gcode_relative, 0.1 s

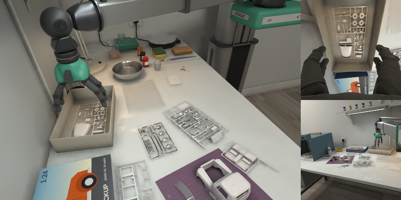R 446 -965 107, 0 0 -100, 12 99 0, 125, tips 18 -71 147, 18 71 147, -18 71 147, -18 -71 146. Camera 978 -850 473, -78 16 -60, 23 97 -4

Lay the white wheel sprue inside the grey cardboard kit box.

M2
